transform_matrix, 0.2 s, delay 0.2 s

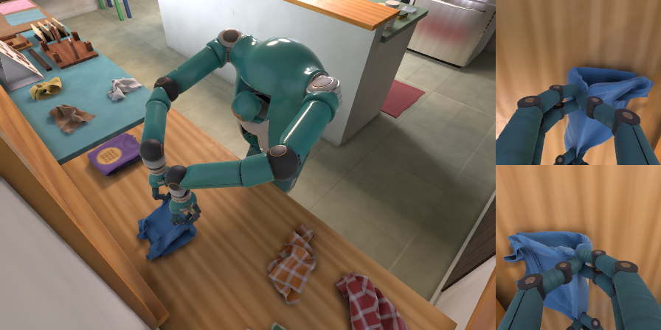R 539 1 875, 1 5 -100, -100 3 -1, 0, tips 0 -4 141, 12 6 144, -12 6 144. L 544 130 876, 3 -3 -100, 100 -4 3, 0, tips 0 6 142, 12 -8 145, -12 -6 144. Base. Camera 743 674 1761, -44 -50 -74, -75 67 0
right matrix: -0.029 -1.000 0.008 0.539 -0.998 0.029 0.053 0.001 -0.053 -0.006 -0.999 0.875; gripper: 0.000; thumb: 0.000 -0.004 0.141; index: 0.012 0.006 0.144; middle: -0.012 0.006 0.144
left matrix: 0.046 0.998 0.033 0.544 0.998 -0.045 -0.033 0.130 -0.031 0.035 -0.999 0.876; gripper: 0.000; thumb: 0.000 0.006 0.142; index: 0.012 -0.008 0.145; middle: -0.012 -0.006 0.144
base: 0.000 0.000 0.000

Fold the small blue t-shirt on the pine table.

right matrix: -0.001 -0.999 0.034 0.537 -0.999 0.003 0.046 0.000 -0.046 -0.034 -0.998 0.925; thumb: 0.000 0.015 0.129; index: 0.012 -0.012 0.135; middle: -0.012 -0.011 0.136
left matrix: 0.018 0.998 0.052 0.540 0.999 -0.016 -0.033 0.130 -0.032 0.053 -0.998 0.925; thumb: 0.000 -0.015 0.130; index: 0.012 0.011 0.135; middle: -0.012 0.010 0.136
